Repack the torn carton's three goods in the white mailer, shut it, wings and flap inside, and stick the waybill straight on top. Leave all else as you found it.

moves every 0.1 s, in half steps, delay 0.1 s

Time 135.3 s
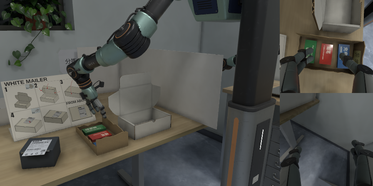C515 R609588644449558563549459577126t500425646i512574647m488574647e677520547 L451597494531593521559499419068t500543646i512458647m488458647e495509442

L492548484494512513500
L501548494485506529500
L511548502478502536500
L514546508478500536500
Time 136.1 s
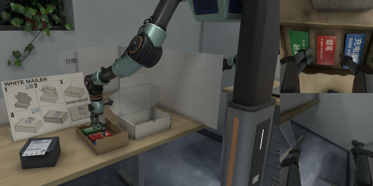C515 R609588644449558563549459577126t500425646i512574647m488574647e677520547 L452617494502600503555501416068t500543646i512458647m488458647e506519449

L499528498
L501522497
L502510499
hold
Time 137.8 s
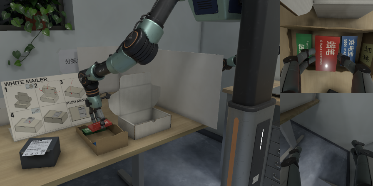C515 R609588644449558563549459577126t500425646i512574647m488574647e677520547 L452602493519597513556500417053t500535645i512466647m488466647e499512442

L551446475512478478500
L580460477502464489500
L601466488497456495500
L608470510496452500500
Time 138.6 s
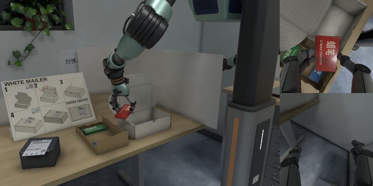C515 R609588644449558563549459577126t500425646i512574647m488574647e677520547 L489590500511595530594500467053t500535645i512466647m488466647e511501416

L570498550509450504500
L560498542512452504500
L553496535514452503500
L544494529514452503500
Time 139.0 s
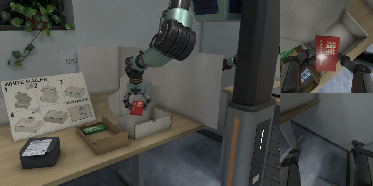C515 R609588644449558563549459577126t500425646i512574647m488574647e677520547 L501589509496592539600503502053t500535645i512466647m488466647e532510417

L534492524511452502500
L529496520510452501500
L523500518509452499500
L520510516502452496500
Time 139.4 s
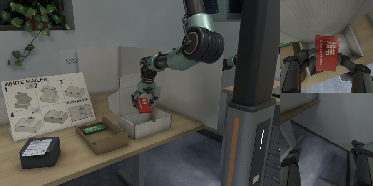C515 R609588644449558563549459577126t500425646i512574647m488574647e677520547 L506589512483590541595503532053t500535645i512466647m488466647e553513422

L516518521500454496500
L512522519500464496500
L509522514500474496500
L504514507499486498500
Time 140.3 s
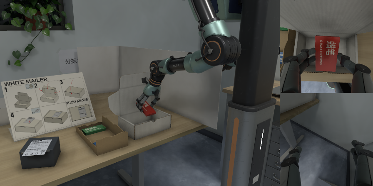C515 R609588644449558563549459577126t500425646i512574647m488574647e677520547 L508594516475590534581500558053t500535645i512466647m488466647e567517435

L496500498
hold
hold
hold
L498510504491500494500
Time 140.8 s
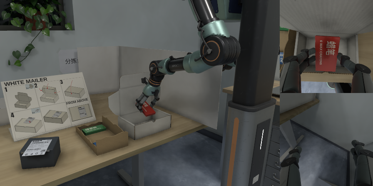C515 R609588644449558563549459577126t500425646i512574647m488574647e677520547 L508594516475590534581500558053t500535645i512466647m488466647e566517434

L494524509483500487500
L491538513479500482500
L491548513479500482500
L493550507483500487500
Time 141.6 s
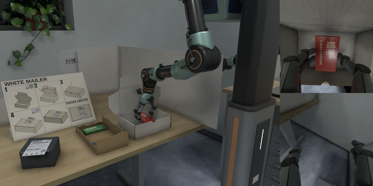C515 R609588644449558563549459577126t500425646i512574647m488574647e677520547 L506613519489598516581500558053t500535645i512466647m488466647e556526450

L498542501496500498500
L499532498
L499520498t500488498i500510498m500510498
L501510497t500496500i500503500m500503500
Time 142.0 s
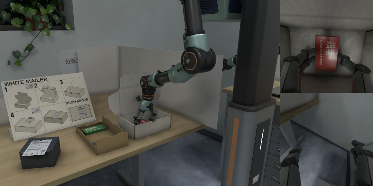C515 R609588645449558563549459577126t500425646i512574647m488574647e677520547 L506620519490599514581500558053t500535645i512466647m488466647e554527453

Lt500501500i500499500m500499500
Lt500502500i500498500m500498500
Lt500503499i500497499m500496500
Lt500504500i500496500m500495501
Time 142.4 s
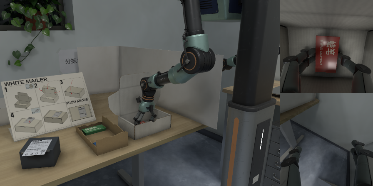C515 R609588644449558563549459577126t500425646i512574647m488574647e677520547 L506620519490598514581500558057t500538646i512464647m488465646e554527453

Lt500508500i500492500m500490501
Lt500506500m500489500
Lm500489500
Lt500501500m500491500
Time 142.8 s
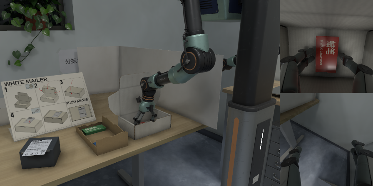C515 R609588644449558563549459577126t500425646i512574647m488574647e677520547 L506620519490598514581500558072t500545645i512457647m488456647e554527453

Lm500494500
hold
Lm500498500
hold
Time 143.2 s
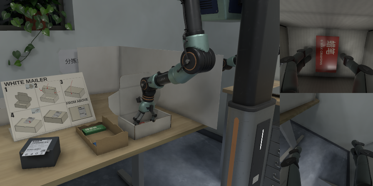C515 R609588644449558563549459577126t500425646i512574647m488574647e677520547 L506620519490598514581501558074t500545646i512456647m488452647e554527453

Lm500501500
L499496498
L501474497503500501500m500502500
L502446496507500503500m500503500
L504426495508500505500m500503500
L505422492510500508500m500503500
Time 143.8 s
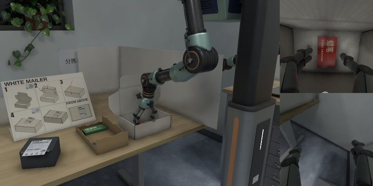C515 R609588644449558563549459577126t500425646i512574647m488574647e677520547 L506611519488598517581500558073t500545646i512456647m488454647e557526448

L507420489519500514500
L508424483526502519500t500504500i500496500m500497500
L499442479525516517500
L484464479519530512500t500504500i500496500m500496500
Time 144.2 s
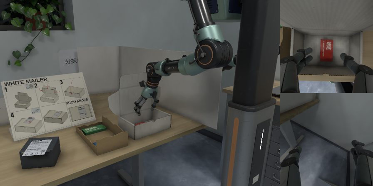C515 R609588644449558563549459577126t500425646i512574647m488574647e677520547 L507595516479591535585500552078t500548646i512453647m488453647e563519435

L473484479511542507500t500507500i500492500m500492500
L469496477505550504500t500504500i500496500m500496500
L467500474501552502500t500511500i500489500m500489500
L466498469497552499500t500503500i500497500m500498500
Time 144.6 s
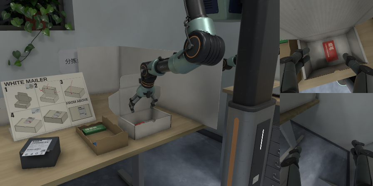C515 R609588644449558563549459577126t500425646i512574647m488574647e677520547 L502594512488590543597501524089t500554646i512448647m488447647e545514422

L465496463494552499500t500510500i500490500m500490500
L462496458494552499500t500508500i500492500m500492500
L455496451495554496500
L447496446495552496500i500496499
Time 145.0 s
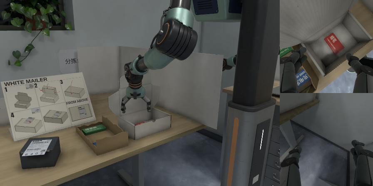C515 R609588644449558563549459577126t500425646i512574647m488574647e677520547 L492593502508591540598500481110t500564646i512437647m488437647e522505416

L436496441495552496500
L428498435496552498500
L416504435497552499500
L412510440498552501500
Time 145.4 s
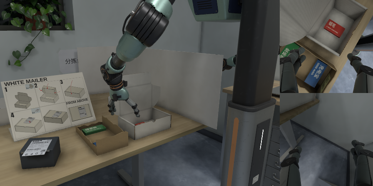C515 R609588644449558563549459577126t500425646i512574647m488574647e677520547 L478593490521592532587498450112t500565646i512436646m488436647e504496416

L410518448501552502500
L411524452502550503500
L430526464502540503500
L455520474500528504500
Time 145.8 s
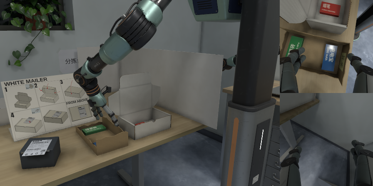C515 R608588644449558563549459577126t500425646i512574647m488574647e677520547 L459599480530592524563500422112t500565646i512436646m488436647e498502427

L479510485499516503500
hold
hold
hold
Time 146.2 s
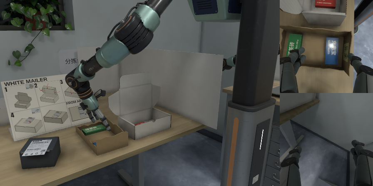C515 R609588644449558563549459577126t500425646i512574647m488574647e677520547 L457600479531592523559500420112t500565646i512436646m488436647e497504430

hold
L500500500
L503506501494500506500t500499500i500501501m500501500
L508518502489500516500i500501501
L517532504483500525500t500498500i500502500m500500499
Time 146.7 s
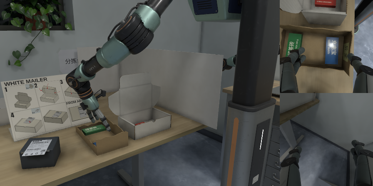C515 R609588644449558563549459577126t500425646i512574647m488574647e677520547 L457601479528594520559500420111t500565646i512436647m488437647e499505430

L520542506478500533500t500493501i500506501m500504501
L516546506478500533500t500499500i500499500m500499500
L512548504481500526500t500495501i500503501m500504501
L507546503489500516500t500500499i500500499m500501499
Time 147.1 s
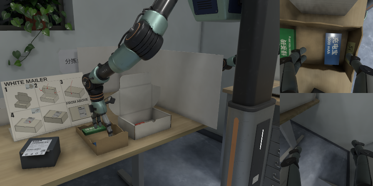C515 R609588644449558563549459577126t500425646i512574647m488574647e677520547 L460610480507600506559501419105t500561646i512439647m488438647e508512432

L504544502t500497500i500503500m500503500
L502536499t500491501i500508501m500507501
L499528498t500499500i500501500m500501500
L502518499t500503499i500499499m500499499
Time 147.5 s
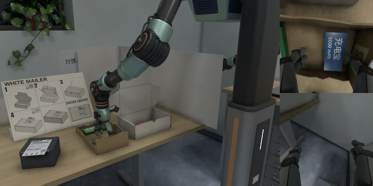C515 R609588644449558563549459577126t500425646i512574647m488574647e677520547 L460620480502600503559501419095t500556647i512444648m488444648e511517437

Lt500506499i500496499
L502500499
hold
Lm500499500
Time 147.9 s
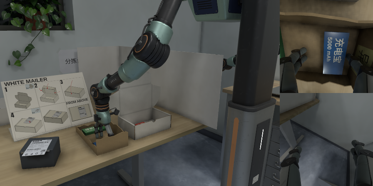C515 R609588644449558563549459577126t500425646i512574647m488574647e677520547 L460621480502600503559501419104t500562646i512440647m488440646e511517438

hold
hold
L503498498
hold
L502498499
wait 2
Lt500491500i500508500m500509500
Lt500487500i500511500m500513500
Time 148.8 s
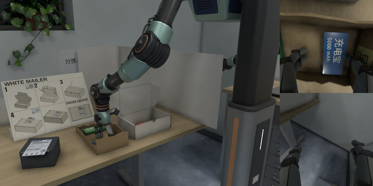C515 R609588644449558563549459577126t500425646i512574647m488574647e677520547 L461621480502600503559501419104t500561646i512440647m488440646e511517438

Li500511500m500513500
Lt500492500i500511500m500513500
Lt500508500i500511500m500513500
Li500511500m500512500
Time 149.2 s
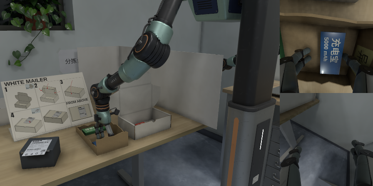C515 R609588644449558563549459577126t500425646i512574647m488574647e677520547 L461621480502600503559501419077t500551646i512455647m488457646e511517438

Li500512500m500512500
Li500512500m500505501
Li500505500m500505500
Li500505500m500504500
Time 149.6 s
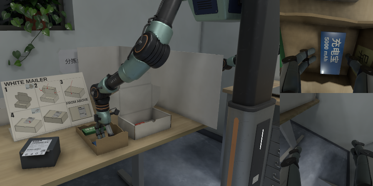C515 R609588644449558563549459577126t500425646i512574647m488574647e677520547 L460621480502600503559501419076t500560646i512467647m488467647e511517438

Lt500488500i500502499
Lt500481500i500506499m500507499
Lt500476499i500510498m500511498
Lt500480498i500512497m500512497
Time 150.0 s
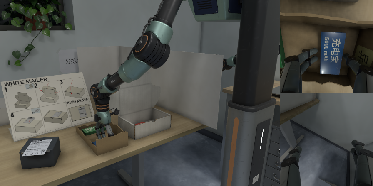C515 R609588644449558563549459577126t500425646i512574647m488574647e677520547 L461621480502600503559501419054t500544646i512472646m488473646e511517438

Lt500484498i500512498m500513498
Lt500485498i500512498m500514497
Lt500485498
hold
Lt500484498
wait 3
L502488499
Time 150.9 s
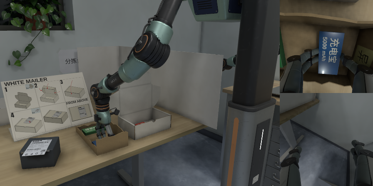C515 R609588644449558563549459577126t500425646i512574647m488574647e677520547 L461621480502600503559501419051t500542645i512475646m488474646e511517438

L502466499
L499446498502500496500
L499434498507500489500
L499428498517500478500
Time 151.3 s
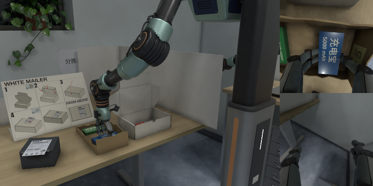C515 R609588644449558563549459577126t500425646i512574647m488574647e677520547 L461611480505600505559501419051t500542645i512475646m488474646e508512431

L500422496525500465500
L511422507525492465500
L538432530518476477500
L567448550508462490500
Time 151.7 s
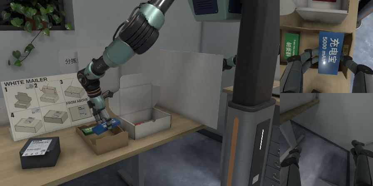C515 R608588644449558563549459577126t500425646i512574647m488574647e677520547 L463597482524595520563500422051t500542645i512475646m488474646e499500423

L584456558503454498500
L592464560504448500500
L590474559506448501500
L585486555507448500500
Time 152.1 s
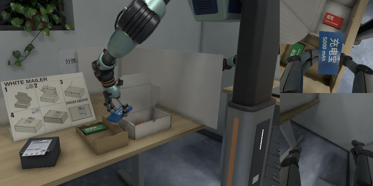C515 R609588644449558563549459577126t500425646i512574647m488574647e677520547 L482589495515594531587502452051t500542645i512475646m488474646e504495415

L582492555510446501500
L578494548512446500500
L568494540512448500500
L557494530512448500500
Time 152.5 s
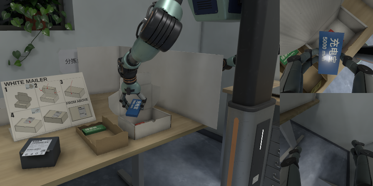C515 R609588644449558563549459577126t500425646i512574647m488574647e677520547 L498588505501591541599504488051t500542645i512475646m488474646e525504413

L547494525509448499500
L538496519506450498500
L531500518505448497500
L522510519502448496500
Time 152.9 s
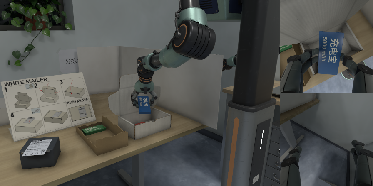C515 R609588644449558563549459577126t500425646i512574647m488574647e677520547 L505587509488589544598503521051t500542645i512475646m488474646e548510418

L516520525498448494500
L513526527497456495500
L507528526497468495500
L503520519498480497500
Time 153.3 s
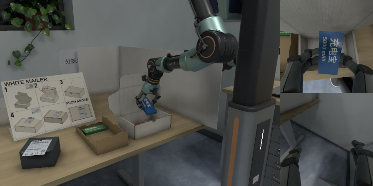C515 R609588644449558563549459577126t500425646i512574647m488574647e677520547 L508592515476590536584500555051t500542645i512475646m488474646e565516432

L500510507499490498500
hold
L501498497
hold
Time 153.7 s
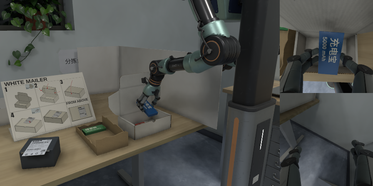C515 R609588644449558563549459577126t500425646i512574647m488574647e677520547 L508594516475591534581500559051t500542645i512475646m488474646e567517434

L497506502495500496500
L488520507486500490500i500512496
L483534511479500485500
L483546511478500483500
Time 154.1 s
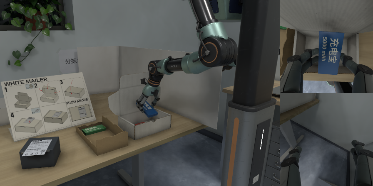C515 R609588644449558563549459577126t500425646i512574647m488574647e677520547 L507598518481595526581500559051t500542645i512475646m488474646e562521440

L485552507481500486500
L490554504487500491500
L497554502491500494500
L500552500495500496500
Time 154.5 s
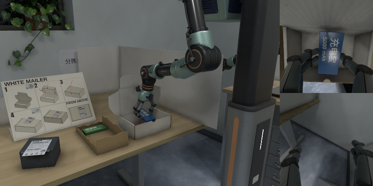C515 R609588645449558563549459577126t500425646i512574647m488574647e677520547 L505608519488598516581500559051t500542645i512475646m488474646e555526449

L500542500496500498500
L501530497
L500518500t500492500i500506499m500507499
Lt500499500i500501500m500500501
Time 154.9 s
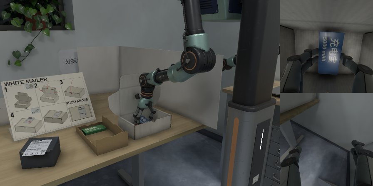C515 R609588644449558563549459577126t500425646i512574647m488574647e677520547 L505617519489598514581501559051t500543646i512475646m488474646e553527452

Lt500501500i500498500m500498500
Lt500502500i500497500m500497500
Lt500504500i500496500m500496500
Lt500508500i500488500m500488500
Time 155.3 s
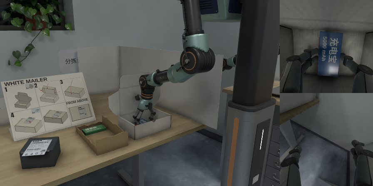C515 R609588644449558563549459577126t500425646i512574647m488574647e677520547 L505617519489598514581500559056t500545646i512472646m488472647e553527452

Lt500506500i500486500m500486500
Lt500502500i500488500
Lt500497500i500493500
Lt500494500
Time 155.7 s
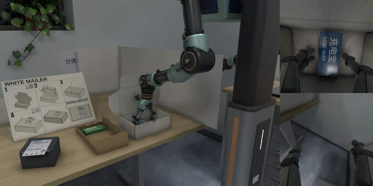C515 R609588644449558563549459577126t500425646i512574647m488574647e677520547 L505617519489598514581500559074t500550646i512459647m488459647e553527452

hold
hold
L501472497504500502500t500498500
L501444494508500505500
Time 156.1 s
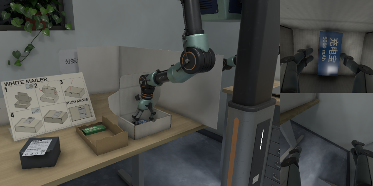C515 R609588644449558563549459577126t500425646i512574647m488574647e677520547 L505615519489598515581500559070t500545646i512458647m488458647e554527451

L506426491511500507500
L510422489514500510500i500499500m500499500
L511418484521502518500
L508418479524508523500t500503500i500496500m500496500
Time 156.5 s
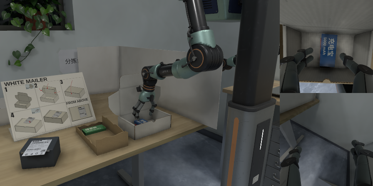C515 R609588644449558563549459577126t500425646i512574647m488574647e677520547 L506601518483596523581500559070t500544646i512457647m488457647e561522440

L482416469509518522500
L453414463494528520500t500504500i500496500m500496500
L430414464483536518500t500505500i500495500m500495500
L423418468478538514500
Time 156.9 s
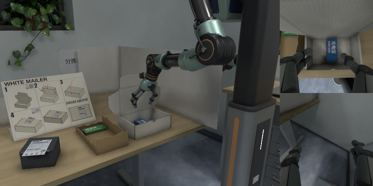C515 R609588644449558563549459577126t500425646i512574647m488574647e677520547 L501583511473591530588511545076t500547646i512454647m488454647e552515425

L420426478476540511500t500507500i500493500m500493500
L418436486477542508500t500503500i500497500m500497500
L415452497479546504500t500507500i500493500m500493500
L414468502483548499500t500502500i500498500m500498500
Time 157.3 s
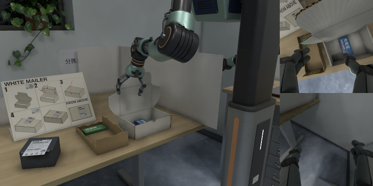C515 R609588644449558563549459577126t500425646i512574647m488574647e677520547 L484569508474594523596523514088t500553646i512448647m488448647e515505418

L417490503485548491500t500506500i500494500m500494500
L423508502490548485500
L431528496496546479500
L437542490501546476500
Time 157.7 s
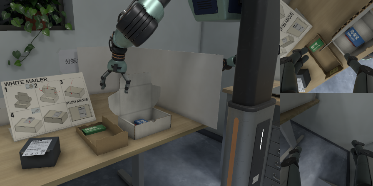C515 R609588644449558563549459577126t500425646i512574647m488574647e677520547 L465570508493598521596513474099t500559646i512442647m488442647e496496423

L444554486504544476500
L444562483506544475500
L449566487508544479500
L452564492511542484500
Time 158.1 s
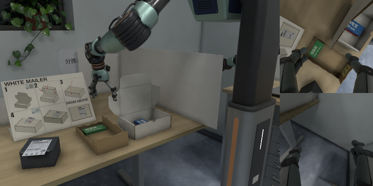C515 R609588644449558563549459577126t500425646i512574647m488574647e677520547 L453582506517596523584498446100t500559646i512442647m488442647e495505435

L456562495510540489500
L459558495508538495500
L462554496506538498500
L469544496506534501500
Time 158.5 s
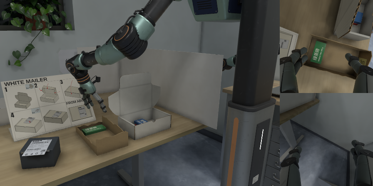C515 R609588644449558563549459577126t500425646i512574647m488574647e677520547 L444595506530593523565498424100t500559646i512442647m488442647e491511456

L477534498503526505500
L487520499500516504500
hold
L501500497
